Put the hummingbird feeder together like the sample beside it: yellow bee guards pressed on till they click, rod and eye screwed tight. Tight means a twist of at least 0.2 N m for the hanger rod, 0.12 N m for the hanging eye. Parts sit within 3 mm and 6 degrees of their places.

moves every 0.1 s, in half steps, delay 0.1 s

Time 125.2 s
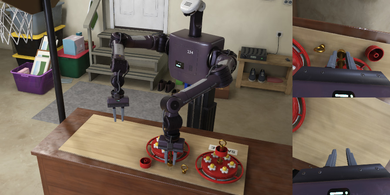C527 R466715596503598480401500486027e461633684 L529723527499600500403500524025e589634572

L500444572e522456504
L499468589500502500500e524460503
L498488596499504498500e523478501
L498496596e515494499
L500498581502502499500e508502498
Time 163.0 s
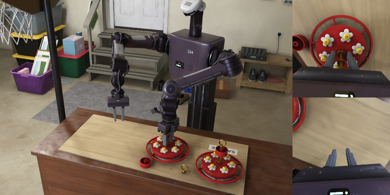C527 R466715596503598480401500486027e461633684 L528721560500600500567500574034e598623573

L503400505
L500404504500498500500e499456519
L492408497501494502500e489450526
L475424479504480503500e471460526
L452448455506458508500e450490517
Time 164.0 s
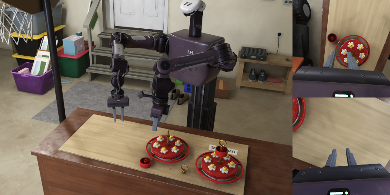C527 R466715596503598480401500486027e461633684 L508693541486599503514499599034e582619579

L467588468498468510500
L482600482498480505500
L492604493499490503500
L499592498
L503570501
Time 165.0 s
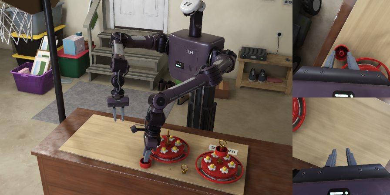C527 R466715597503598480401500486027e461633684 L501726533480598498492500600034e576639577

hold
hold
L505498504
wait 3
L505498504500500500536
hold
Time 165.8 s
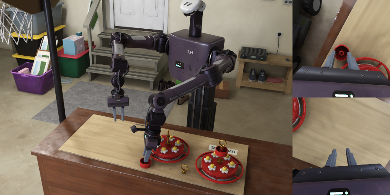C527 R466715597503598480401500486027e461633684 L501726533480598498492500600034e577639576

hold
hold
hold
L502500504
hold
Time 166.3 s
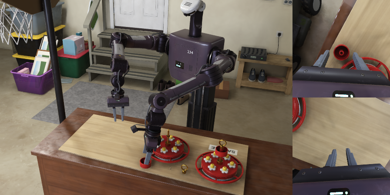C527 R466715597503598480401500486027e461633684 L501726533480598498492500600070e577639577

hold
L505508504
L503526505500498500500
L503538505
L503538505498498501500
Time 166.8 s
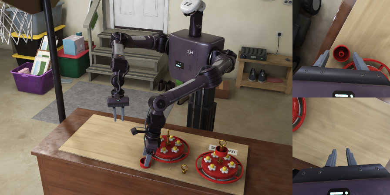C527 R466715597503598480401500486027e461633684 L501732534480598498491500600070e576642577

L503528505
hold
hold
hold
hold
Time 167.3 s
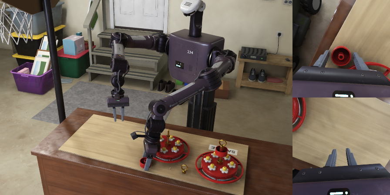C527 R466715597503598480401500486027e461633684 L501735534479598498490500600070e576644576

L504498503500500500460
L504500503500500500460
L505500504500500500460
hold
hold
L502498504500500500460
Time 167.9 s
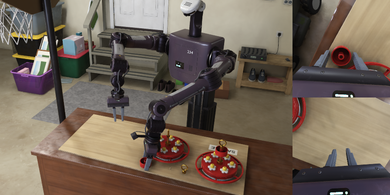C527 R466715597503598480401500486027e461633684 L501735534479598498490500600054e576644576

L502498504500500500490
L503498505500500500490
L505496504500500500490
L504482503
L504466503
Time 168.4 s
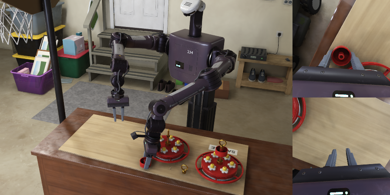C527 R466715597503598480401500486027e461633684 L501734534479598498490500600053e576644576

L505446504
L505426504
L506412508e501452506
L511408512
L518408518
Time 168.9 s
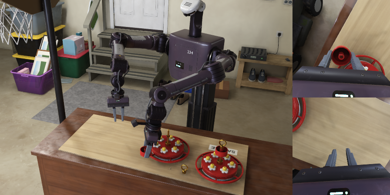C527 R466715597503598480401500486027e461633684 L502714535479598497490501600053e580632576

L527412526
L541426540
L554444551
L564468561
L568488566e578492489
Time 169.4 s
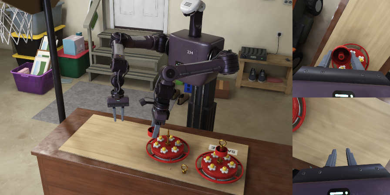C527 R466715597503598480401500486027e461633684 L513697546479598497490501600053e599622573

L569500568e572500492
L565506563e564498498
L548514549e544494502
L531516533e523498501
L514510518e506502499
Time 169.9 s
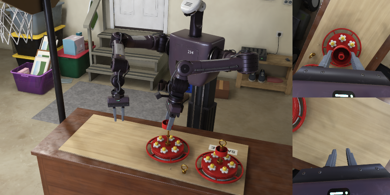C527 R466715597503598480401500486027e461633684 L528699559479598497490501600053e616621572

L504504507e496500500
hold
hold
hold
hold
hold
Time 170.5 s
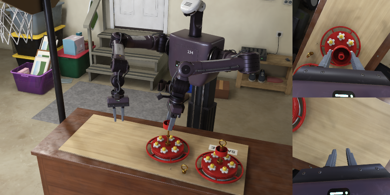C527 R466715597503598480401500486027e461633684 L528699560479598498490500600053e616621573

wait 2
L498508501
L498520501
L501526502
L501528502
L501528502
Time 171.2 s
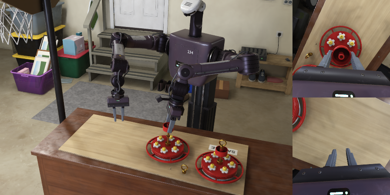C527 R466715597503598480401500486027e461633684 L528704560479598498490500600053e615624572

L502528504
L500526504
L502524504
L501514502
hold
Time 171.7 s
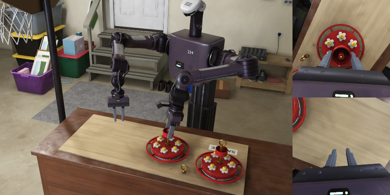C527 R466715597503598480401500486027e461633684 L528712560480598498490500600053e615627571

hold
L500498504500500500513
hold
hold
L501498502
L501494502
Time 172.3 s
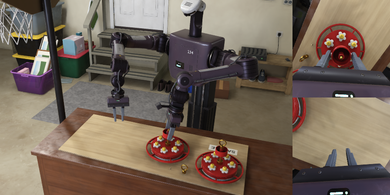C527 R466715597503598480401500486027e461633684 L528712560479598498490500600066e615627571

L501474502
L503450501
L508432489501500497500e496470509
L516430469500502496500e490464512
L527452439500506491500
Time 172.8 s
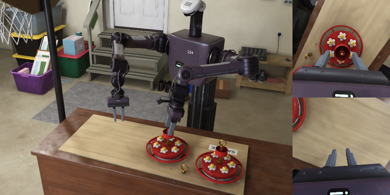C527 R466715597503598480401500486027e461633684 L529701557480598498491500600066e616621573

L540480413502508486500
L546498402502510483500
L546510402501510484500
L541530411499508485500
L536552422497506486500
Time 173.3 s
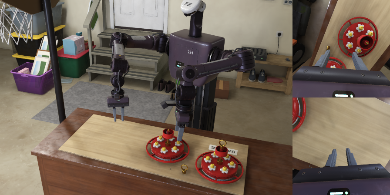C527 R466715596503598480401500486027e461633684 L540698532493600501499499600066e605620573

L528576445497506490500e447536494
L517590468497504495500e460542492
L510582485498502496500
L505560497
L502530504
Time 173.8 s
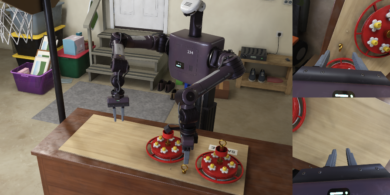C527 R466715596503598480401500486027e461633684 L545719521500600501503499600066e598629571

L500508504
hold
hold
hold
hold
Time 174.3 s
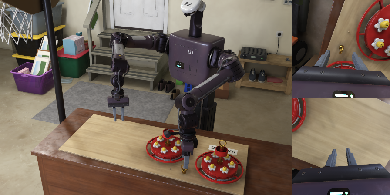C527 R466715597503598480401500486027e461633684 L545721521500600500502500600066e598630571

L502516504500500500474
L503536505
L501546506
L500546504e485540497
L500544504
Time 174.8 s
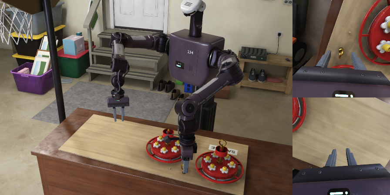C527 R466715597503598480401500486027e461633684 L545731521500600500503500600046e597636570

L503536505
L502518504
hold
hold
hold
L500498504500500500460
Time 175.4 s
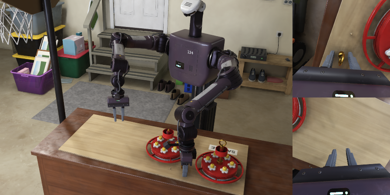C527 R466715597503598480401500486027e461633684 L545736521500600500502500600040e597639570

hold
hold
hold
hold
hold
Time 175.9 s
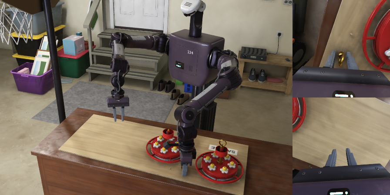C527 R466715597503598480401500486027e461633684 L545736521500600500503500600017e596639570

hold
hold
L502494504
L502480504
L501462506
L499438512
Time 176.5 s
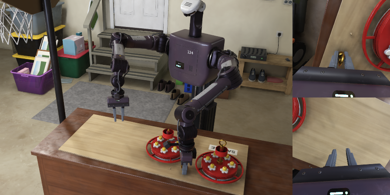C527 R466715596503598480401500486027e461633684 L545733521500600500503500600016e597637570

L496420518
L489414535500502500500
L480418553
L473428568500502500500e498458510
L468440578e494452514
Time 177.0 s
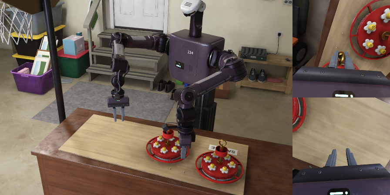C527 R466715597503598480401500486027e461633684 L541713529500600500504500600016e602625571

L466448586502504499500e490460515
L465454588e484460517
L463460589500504500500e482464516
L466466586e478468518
L474482568500502500500e477474517
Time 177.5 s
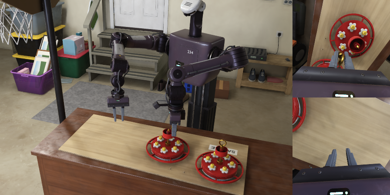C527 R466715597503598480401500486027e461633684 L532700552500600500507500600016e601614576

L484496547e481486510
L492502524
hold
L501500502
L501498502
